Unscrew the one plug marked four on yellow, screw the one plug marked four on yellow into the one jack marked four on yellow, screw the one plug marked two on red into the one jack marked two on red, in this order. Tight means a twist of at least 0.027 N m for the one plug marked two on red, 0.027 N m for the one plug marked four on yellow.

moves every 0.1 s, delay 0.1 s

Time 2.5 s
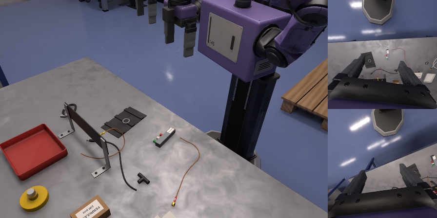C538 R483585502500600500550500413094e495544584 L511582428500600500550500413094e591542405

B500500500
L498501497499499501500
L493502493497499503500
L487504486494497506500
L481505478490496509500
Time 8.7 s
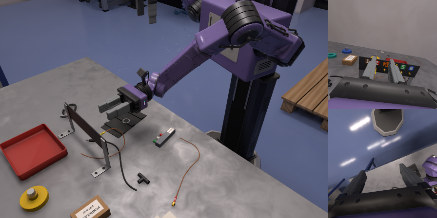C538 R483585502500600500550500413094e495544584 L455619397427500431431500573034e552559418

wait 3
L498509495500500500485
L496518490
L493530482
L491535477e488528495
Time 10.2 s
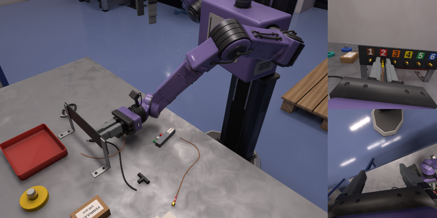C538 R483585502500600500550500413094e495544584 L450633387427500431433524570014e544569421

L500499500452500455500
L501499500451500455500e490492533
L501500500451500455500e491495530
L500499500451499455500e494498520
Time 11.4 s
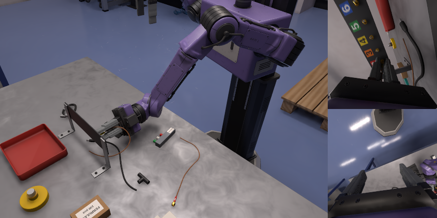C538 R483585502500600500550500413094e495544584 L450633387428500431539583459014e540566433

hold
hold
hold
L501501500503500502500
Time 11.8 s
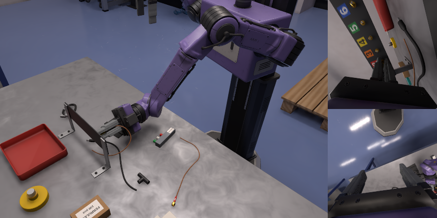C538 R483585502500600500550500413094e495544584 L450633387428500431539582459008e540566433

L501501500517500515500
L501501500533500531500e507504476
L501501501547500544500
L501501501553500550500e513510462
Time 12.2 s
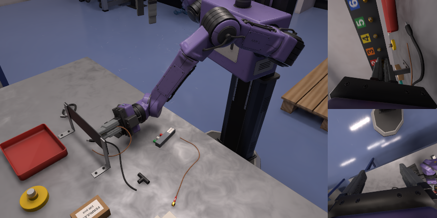C538 R483585502500600500550500413094e495544584 L450633387428500431517597482008e542567428

L501500501556500552500e514513461
L501500501556500552500
L501500501557500552500e516519462
L501500501557500553500
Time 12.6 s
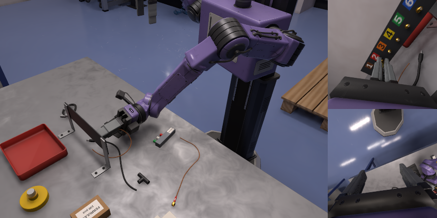C538 R483586502500600500550500413094e495544584 L450633387428500431457578546008e546571416

L501500501557500553500e517525465
L501500501556500553500
L502500501556500553500e517527471
L502499501556500552500
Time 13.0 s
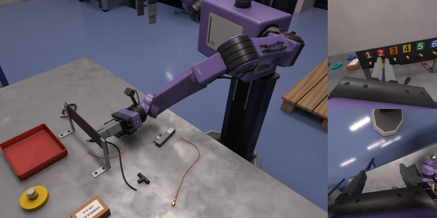C538 R483585502500600500550500413094e495544584 L450633387428500431432516571008e551579406

L502499501556500553500
L502499501557500553500e509517487
L502499501557500553500e506511492
L502499501557500552500e502504497
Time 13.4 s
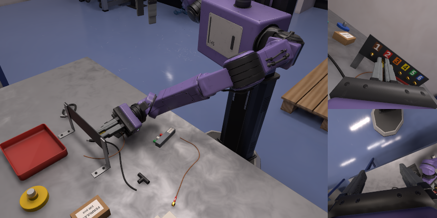C538 R483586502500600500550500413094e495544584 L450633387427500431451430552008e555585401

L502499502556500552500e501501499
L503499502554500550500e500499500
L503500501540500537500
hold
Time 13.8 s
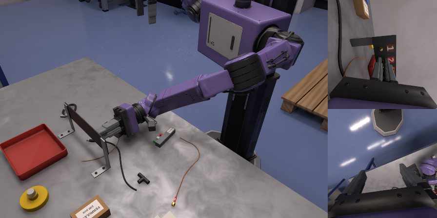C538 R483586502500600500550500413094e495544584 L450633387427500431492401509008e555586401

L503500501
hold
hold
hold
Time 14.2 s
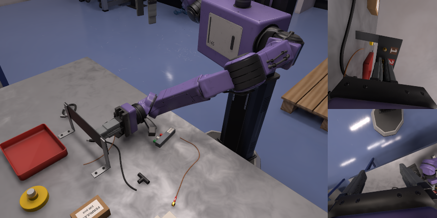C538 R483586502500600500550500413094e495544584 L450633387427500431500400500008e555586400

L502500501484499485510
L502500502467499469506
L501499501452500455500e485475521
L500500500446500450500
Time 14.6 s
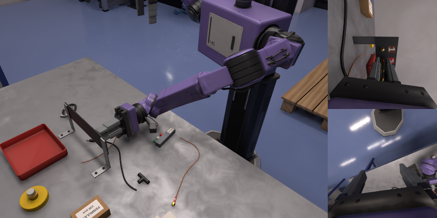C538 R483585502499600500550500414094e495544584 L451633388428500431475407526014e553582404

L499500499445500448500
L500499499444500448500e484475530
L500499499444499448500
L500499499444499448500e485481533
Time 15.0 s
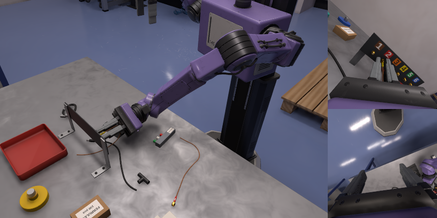C538 R483585502500600500550500413094e495544584 L451634388427500431436463568014e548573413

L500499499444500448500
L500499499444500448500e486484536
L500499499444500448500
L500499500444499448500e487490539
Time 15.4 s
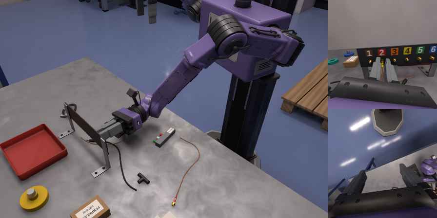C538 R483585502500600500550500413094e495544584 L451633388427500431438544565014e543568424

L500499500444499448500
L500499500444499448500e493496526
L500499499444500448500e497498511
L500500499445500448500e500499501
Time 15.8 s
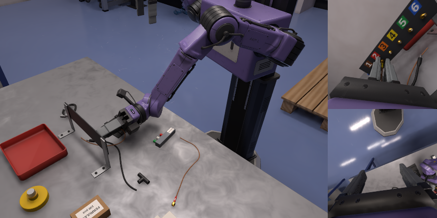C538 R483585502500600500550500413094e495544584 L450633388428500431488598512014e540566434

L500500499445500448500e500499501
L500500500447500450500e500500501
L500500500461500463500
L500500500477500478500
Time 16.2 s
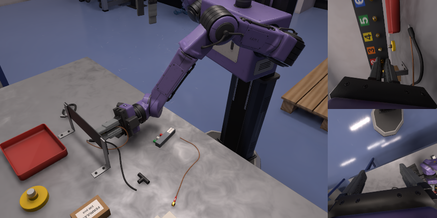C538 R483585502500600500550500413094e495544584 L450633387428500431533588465014e540566434

L500500500
L500500500497500497486
hold
hold
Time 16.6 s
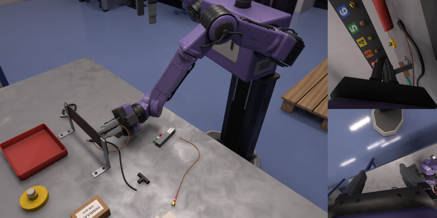C538 R483585502500600500550500413094e495544584 L450633387428500431540582458007e540566435

hold
L500500500503500503500
L500500500517500516500e504502485
L501500500534500531500
L501500500547500544500e510506465
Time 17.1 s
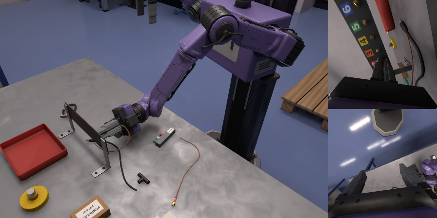C538 R483585502500600500550500413094e495544584 L450633387428500431528591470007e541566431

L501500500553500549500
L501500500555500551500e513513461
L501500501556500552500
L501500501556499552500e515519462
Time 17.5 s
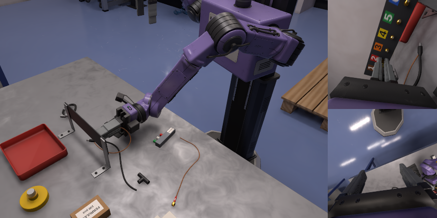C538 R483586502500600500550500413094e495544584 L450633387427500431468589533007e545569420

L501500501556500552500
L501500501556500552500e516523465
L501500501556500552500
L501500501556500552500e517526470
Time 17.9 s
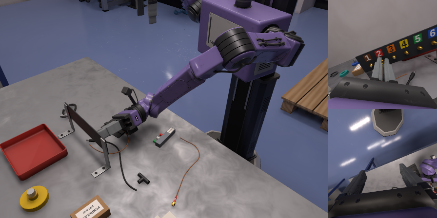C538 R483585502500600500550500413094e495544584 L450633387428500431435535568007e549576409

L501500501556500552500
L502500501556500552500
L502500501556500552500e512521483
L502500501556500552500e508515489
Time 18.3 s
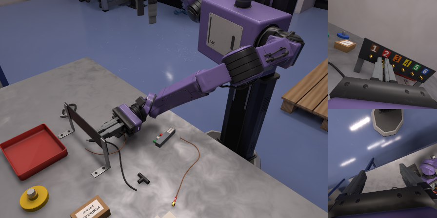C538 R483585502500600500550500413094e495544584 L450633387428500431439455565007e554584402

L502500502556500552500e504507495
L502500502556500552500e501501499
L502500502554500549500e501500499
L502500502540500536500
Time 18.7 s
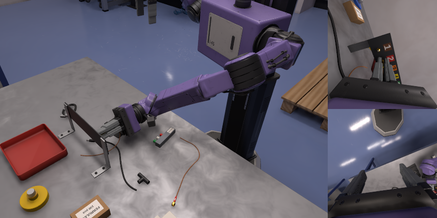C538 R483585502500600500550500413094e495544584 L450633387428500431482404520007e555586401

L502500502523500521500
hold
hold
hold
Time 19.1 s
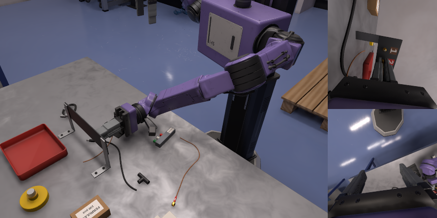C538 R483586502500600500550500413094e495544584 L451633387428500431500400500007e555586400

hold
L502500502483500484510
L502500502466500468507
L501500502451500454500
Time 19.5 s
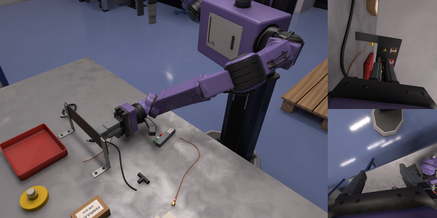C538 R483585502500600500550500413094e495544584 L451633388427500431482403519014e554584401

L500500500446500449500e484472525
L499500499444500448500
L500500498444500448500e485475529
L500499499444500448500
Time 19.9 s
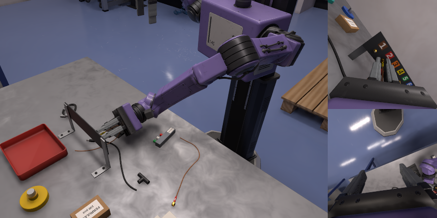C538 R483585502500600500550500413094e495544584 L451634388427500431443445561014e549575410

L500499499444499448500e485480534
L500499500444499448500
L500499499444499448500e486485536
L500499499444500448500
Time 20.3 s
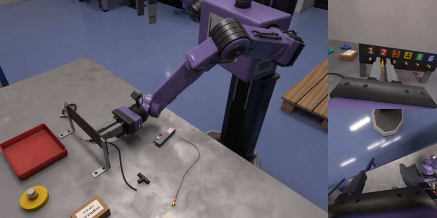C538 R483585502500600500550500413094e495544584 L451633388428500431433525570014e544569421

L500499499444500448500e488489537
L500500500444500448500
L500499500444499448500e492496527
L500499500444499448500e496497516
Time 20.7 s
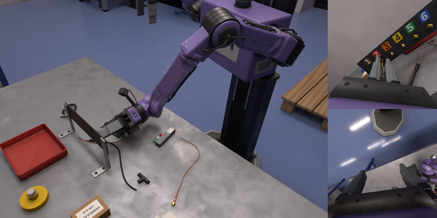C538 R483585502500600500550500413094e495544584 L451633388427500431468589534014e540566433

L500499499445499448500e500499502
L500500499445500448500e500499500
L500500499447500450500e500500499
L500500500461500463500
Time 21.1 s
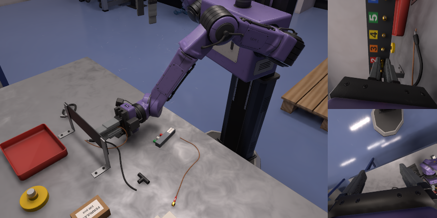C538 R483585502500600500550500413094e495544584 L451633387428500431529591470014e540566434

hold
L500500500491500491500
L500500500497500497485
hold
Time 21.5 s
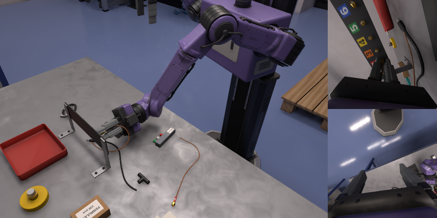C538 R483585502500600500550500413094e495544584 L450633387428500431540582459008e540566434

hold
hold
L500500500503500503500
L500500500517500516500e504502485
L501501500534500531500
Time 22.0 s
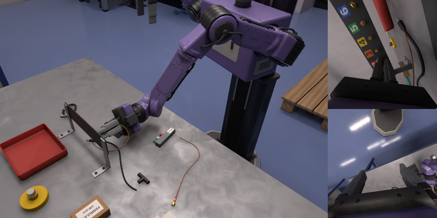C538 R483585502500600500550500413094e495544584 L450633387428500431537585462008e540566433

L501501500547500544500e511506465
L501501500553500550500
L501500501555500551500e514513460
L501500501556500552500
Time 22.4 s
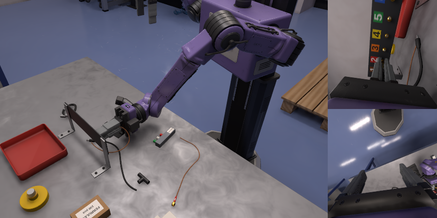C538 R483585502500600500550500413094e495544584 L450633387428500431488599512008e543568423

L501500501556500552500e516518462
L501500501556500552500
L501500501556500552500e516523466
L501500501556500552500
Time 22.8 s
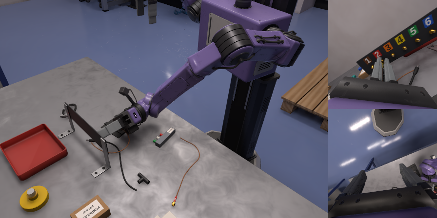C538 R483585502500600500550500413094e495544584 L451633387428500431442555561008e548574412

L501500501557500553500e517528469
L501500501557500553500
L502500501556500553500
L502500501556500552500e512521483
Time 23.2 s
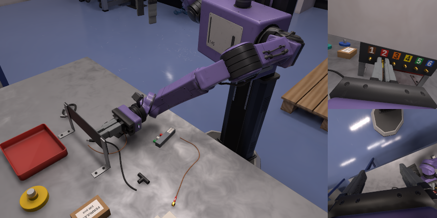C538 R483585502500600500550500413094e495544584 L451633387428500431433474570008e553583403

L502500501556500552500e507514490
L502500502556500552500e503506496
L502500502556500552500e501501499
L502500502554500550500e501501499
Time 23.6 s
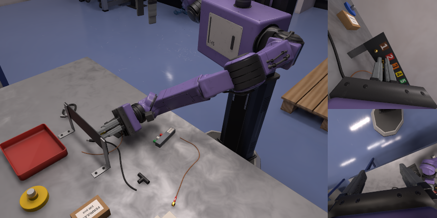C538 R483586502500600500550500413094e495544584 L451633387428500431468411533008e555586400

L502500502540500537500
hold
hold
hold
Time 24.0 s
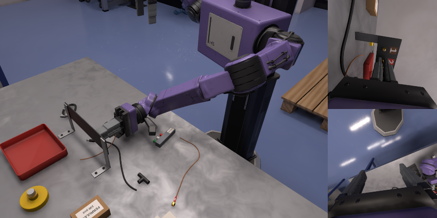C538 R483586502500600500550500413094e495544584 L451633387428500431500400501008e555587400

hold
hold
L502500502483500484510
L502500502466500468506
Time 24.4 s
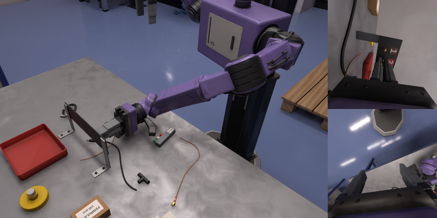C538 R483585502500600500550500413094e495544584 L451633388428500431498400503018e555586400

L501500501452500455500
L499500500446500450500e484472525
L499500499445500448500
L500500498444499448500e485475529
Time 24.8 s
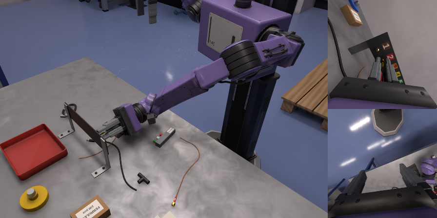C538 R483585502500600500550500413094e495544584 L451634388427500431452429551014e551578407

L500499498444499448500
L500499499444499448500e485480533
L500499499444500448500
L500499499444500448500e486483537
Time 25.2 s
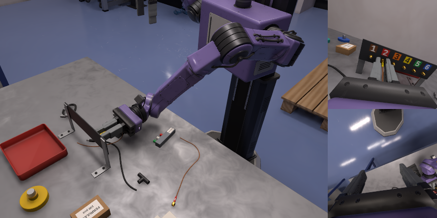C538 R483585502500600500550500413094e495544584 L451634388427500431431504572014e545571418

L500499499444500448500e487485538
L500499499444499448500
L500499500444499448500e488492538
L500499500444499448500e492495527
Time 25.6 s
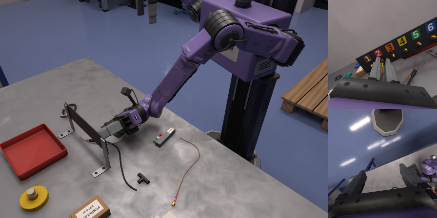C538 R483585502500600500550500413094e495544584 L451633387427499431462583540014e541567430

L500499500444499448500e496498514
L500500500445499448500e498499508
L500500499445500448500e500500502
L500500500447500450500e501500499
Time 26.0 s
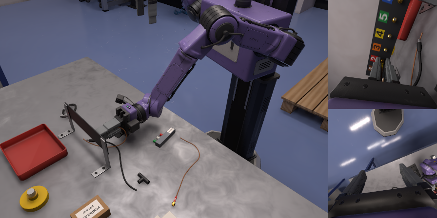C538 R483585502500600500550500413094e495544584 L451633387428500431509599490014e540566434

L500500500461500463500
L500500500477500478500
hold
L500500500497500497486
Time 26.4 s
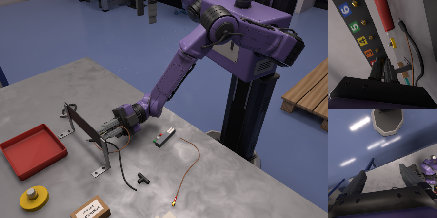C538 R483585502500600500550500413094e495544584 L451633387428500431539582459014e540566434

hold
hold
hold
L501500500503500503500
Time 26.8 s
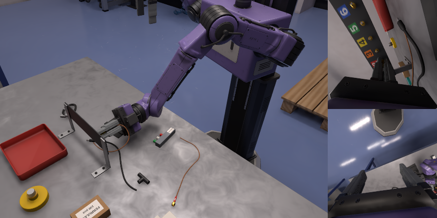C538 R483585502500600500550500413094e495544584 L450633387428500431540582458007e540566434

L501500500517500516500e504501485
L501501500534500531500
L501501501547500544500e511506465
L501501501553500549500
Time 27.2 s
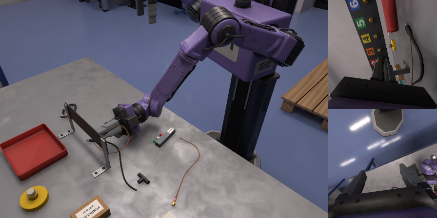C538 R483585502500600500550500413094e495544584 L450633387428500431516597482007e542567428

L501500501556500551500e514513460
L501500501556500552500
L501500501557500552500e516518461
L501500501556500552500
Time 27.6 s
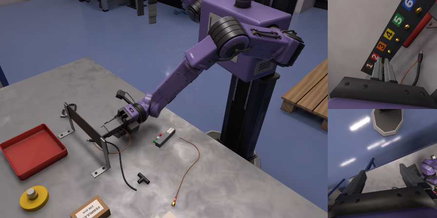C538 R483585502500600500550500413094e495544584 L450633387428500431462584540007e546571417

L502500501556500552500e516523466
L502500501556500553500
L502500502557500553500e517527470
L502500502557500553500
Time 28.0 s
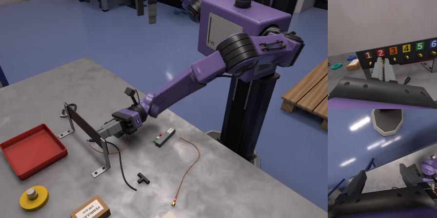C538 R483586502500600500550500413094e495544584 L451633387428500431432516572007e551578407

L502500502557500552500
L502500502556500552500e510520485
L502500502556500552500e508512490
L502500502556500552500e504507495
